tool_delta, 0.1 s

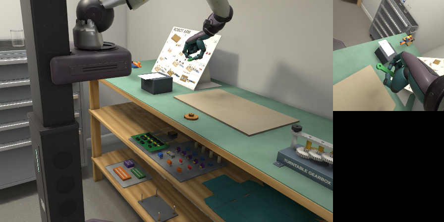R 128 273 1355, 0 100 1, -87 -1 50, 3, tips 18 34 106, 19 58 108, 7 45 62, -10 43 56, -22 42 51. Base. Camera 1301, 1 36 93, 100 -4 0

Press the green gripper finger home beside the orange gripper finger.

R490539500499499525497t500506498i501494497m500499501r500500500l501499501 B500500500
